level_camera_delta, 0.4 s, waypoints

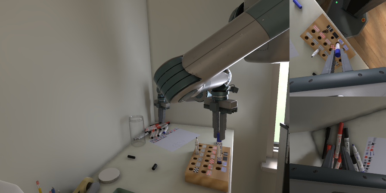R 94 486 1318, -7 99 9, 61 12 -78, 23. L 299 352 716, 0 100 0, 52 0 -85, 18. Base. Camera 530, -2 21 98, 100 8 0

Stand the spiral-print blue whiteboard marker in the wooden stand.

R498524502500500500500 L500534500500500500493 B500500500
